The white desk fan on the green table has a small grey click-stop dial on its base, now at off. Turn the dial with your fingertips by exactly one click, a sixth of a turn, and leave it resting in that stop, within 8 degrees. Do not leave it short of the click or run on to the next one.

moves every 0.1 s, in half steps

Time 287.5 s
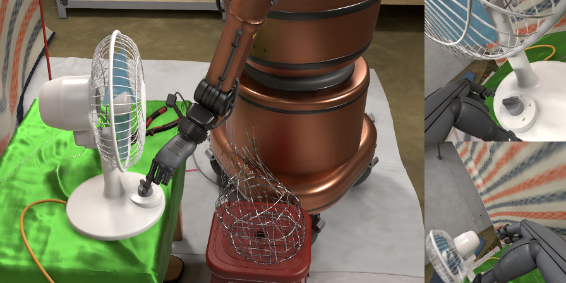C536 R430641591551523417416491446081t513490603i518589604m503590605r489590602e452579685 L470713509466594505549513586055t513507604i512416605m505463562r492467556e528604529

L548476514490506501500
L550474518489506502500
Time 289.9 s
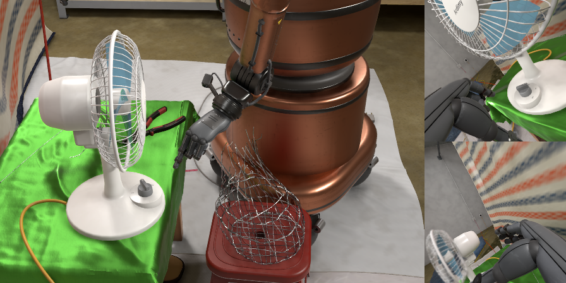C536 R430641591551523417416491446081t513490603i518589604m503590605r489590602e452579685 L487704516464593496554524581055t513507604i512416605m505463562r492467556e534595522

hold
hold
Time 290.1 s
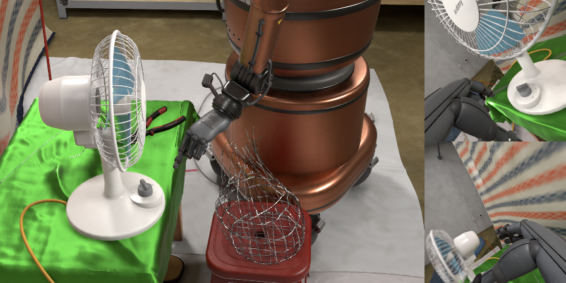C536 R430641591551523417416491446081t513490603i518589604m503590605r489590602e452579685 L487704516464593496554524581055t513507604i512416605m505463562r492467556e534595522

hold
hold
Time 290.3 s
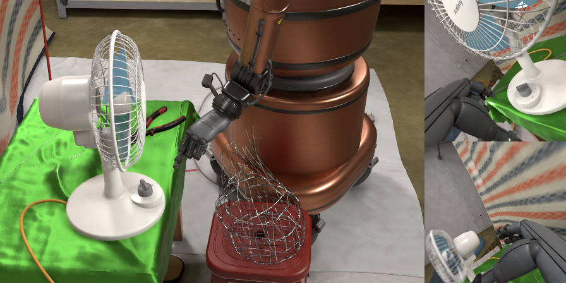C536 R430641591551523417416491446081t513490603i518589604m503590605r489590602e452579685 L487704516464593496554524581055t513507604i512416605m505463562r492467556e534595522

hold
hold
